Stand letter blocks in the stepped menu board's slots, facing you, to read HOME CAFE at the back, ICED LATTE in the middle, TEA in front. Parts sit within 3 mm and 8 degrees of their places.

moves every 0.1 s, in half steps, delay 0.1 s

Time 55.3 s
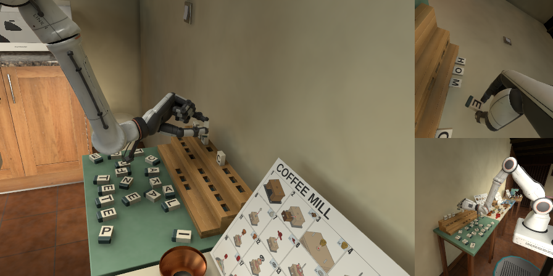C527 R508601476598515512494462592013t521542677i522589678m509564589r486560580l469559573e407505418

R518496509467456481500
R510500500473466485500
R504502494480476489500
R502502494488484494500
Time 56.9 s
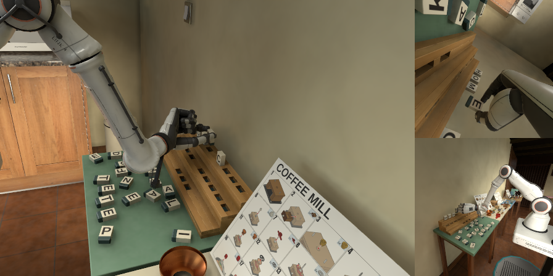C527 R511612480590507542458491591013t521542677i522589678m509564589r486560580l469559573e418515410

R498526502
R498518500t502509497r500502499
R498514500498500500500
R500510500
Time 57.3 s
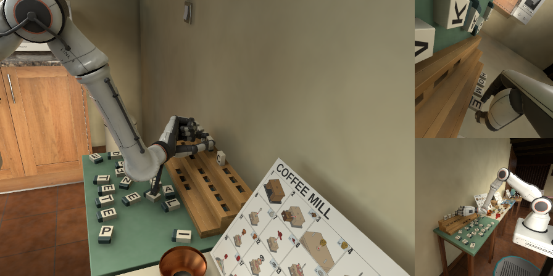C527 R511618481590507542458491591012t521542676i522589678m509564589r486561579l469559573e422520411

hold
hold
hold
Rt501505499i501495499
R498500500t500501500i500499500
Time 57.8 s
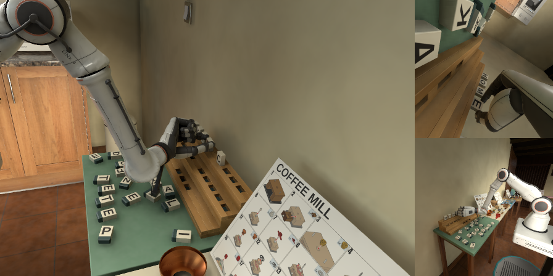C527 R512619481590507542458492591012t522542676i522589678m509564589r486561579l469559573e422521411

R498500498t500499500i500501500
R498500496t500498500i499501500
R498498494t501498500i500502500
R496496492t501497500i500503500
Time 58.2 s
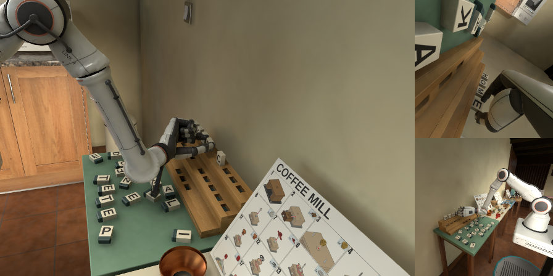C527 R511620481590507542458492591015t521540676i521591679m509564589r486561579l469559573e422521411

R486492489t500497500i500504500
R477490485500500502500t500499500
R469488477496498510500i500503499m500500503r500499502l500499502
R469486467489496522500i500501499m500498509r500497509l500499505
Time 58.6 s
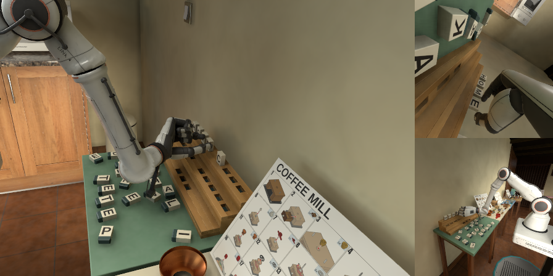C527 R508619478590509542458492591020t522538676i521595679m509564590r486561579l469559573e421519410

R470488455479494537500t500499500m500499506r500498506l500498505
R474494449472494547500m500499509r500496506l501498507
R478502443470494551500m500500508r500497505l501498506
R482508439470494551500l500500504
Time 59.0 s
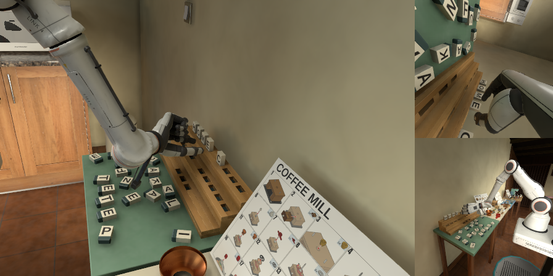C527 R501619469582540542456494590020t522538676i522596678m509562599r486557587l469557580e412506403

R486510435470494551500r500500503l500500503
R488514436470496551500m500500502r500501502l501500502
R488520438470496553500r500501502
R490522438470496553500r500501502l501499501
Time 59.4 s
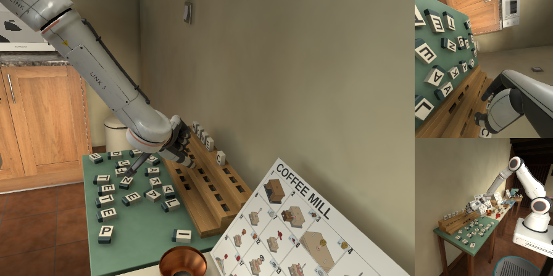C527 R496625455558574534454496589020t522537676i522596678m509562604r486556592l470556584e407500398

R492524442470494551500
R494528444468494553500
R496530450468494555500
R500530458466494557500
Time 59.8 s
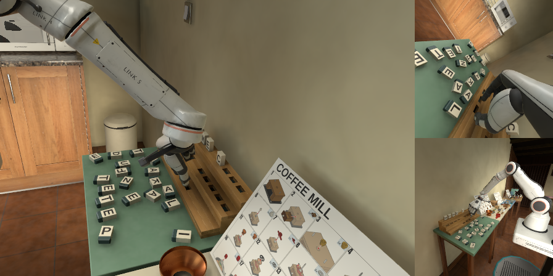C527 R493632442523596518451496587020t522537676i522596678m509562605r486557593l470555585e414507397

R501528470468496551500
R503522482472496543500
R502514492481496531500
R504510498485498521500
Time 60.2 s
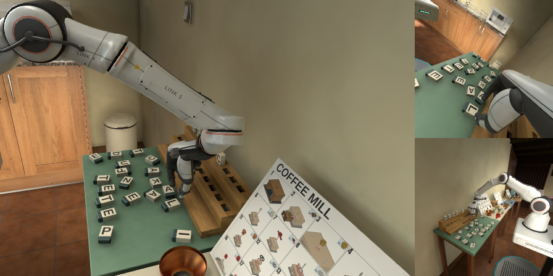C527 R491637435488599498449496586020t522537676i522596678m509562605r486557593l470555585e428526400

hold
R498502500496500504500
hold
hold
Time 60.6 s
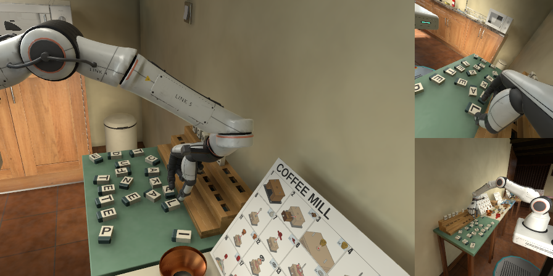C527 R491638435481598493449496586020t522537676i522596678m509562605r486557593l470555585e432535402

R494516498500500498500
R488532496
R490538496
R496534496
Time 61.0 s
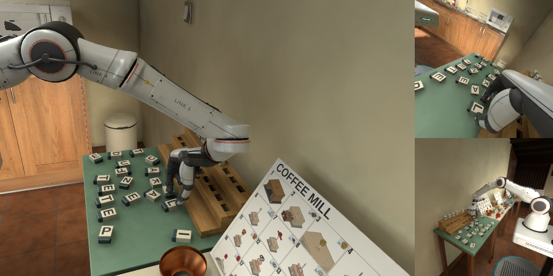C527 R490643434481598493449497586020t522537676i522596678m509562605r486557593l470555585e432535402

R498526498
R498514500
R498506500
hold
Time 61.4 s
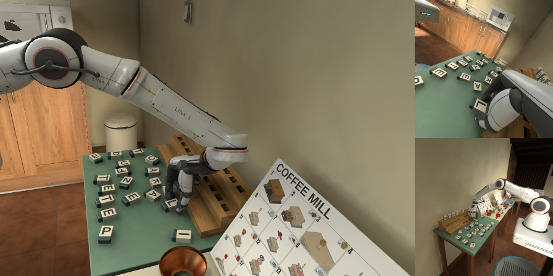C527 R490648434481598493449497586020t522537676i522596678m509562605r486557593l470555585e433538402

hold
Rt500501500i500498500
Rt500503500i500496500
hold
Rt500503500i500496500
Rt500503500i500496500
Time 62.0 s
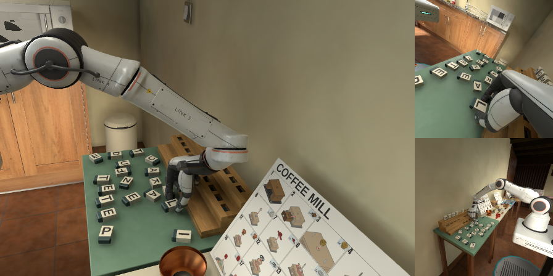C527 R490648434481598493449497586016t522540676i522593678m509562605r486557593l470555585e433538402

Ri500496500
Rt499502501i500495500
Rt499500500i500498499
Rt500504499i500495498m500500498r500500498l500500498
Rt501509497i501492497m500499495r500500496l501500496
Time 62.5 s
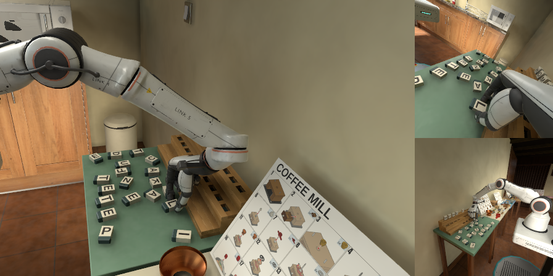C527 R490648434481598493449497586013t522541677i522590678m509562605r486557593l470555585e433538402

R498496500502500498500r500500496
R498484502504500494500t501510498i501492498m500500495r500500496l501501496
R498468504506500488500m500500495r500500496l501501496
R498456510511502478500r500500496
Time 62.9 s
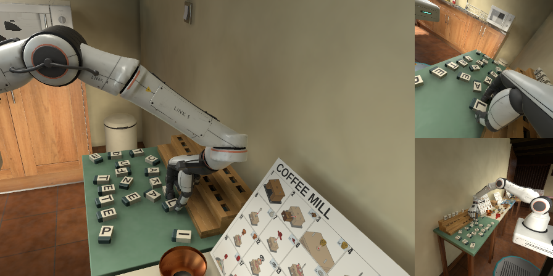C527 R490647434483598494449496586011t522542676i522589677m509561600r486557589l470556581e432536401

R497450514517504467500m500500496r500501496l500501497
R497444520524504457500m500500496r500501496l500501497
R497438526526504449500
R501438532528504447500m500500496r499501497l500501497
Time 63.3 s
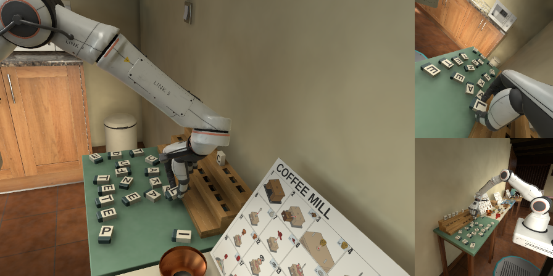C527 R491637438507600506450498587011t522543676i522589678m510562594r487557584l470557576e422517399

R505440536528504445500
R509450536528504449500m500501497r499502498l500501498
R509456536528504451500
R513464535526504453500m500502499r500502499l500501499
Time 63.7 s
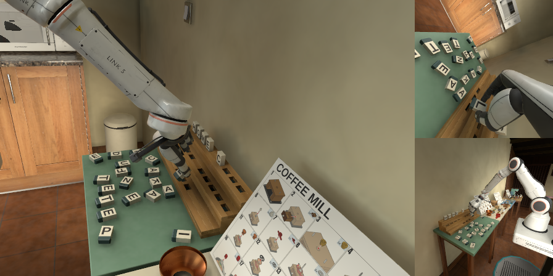C527 R494624447545586523453501588011t522543676i522589678m510562590r486558581l469558573e407500397

R515472535526504451500
R515482533526504451500r500502499
R517492531528504449500
R521502527526502451500
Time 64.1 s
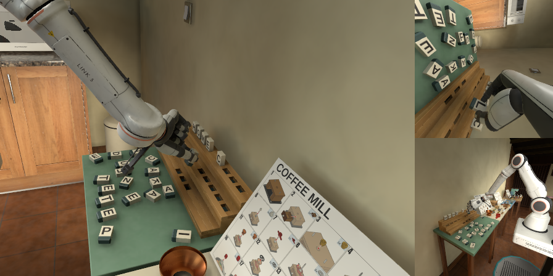C527 R499617455573560534456501590012t522543676i522589678m510564589r486560580l469559573e402496397

R521512521524502455500
R517516515519504463500
R514516509515504473500
R508510506511500482500
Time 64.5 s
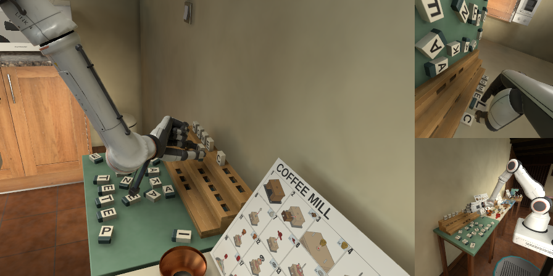C527 R504617460588528539460500591012t522543676i522589678m510564589r486561580l469559572e412505399

R502504502
hold
R500496500500500498500
hold
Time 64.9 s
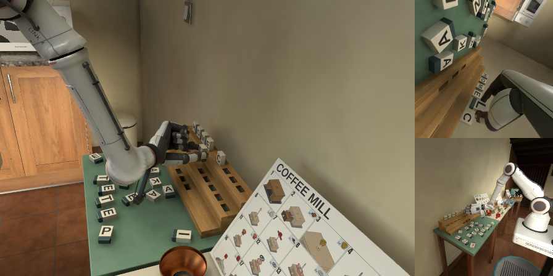C527 R506618461590520540460499592012t522543676i522589678m510564589r486561580l469559572e416509399

R498500500
R498512500
R500530502498502500500
R500540502496502500500
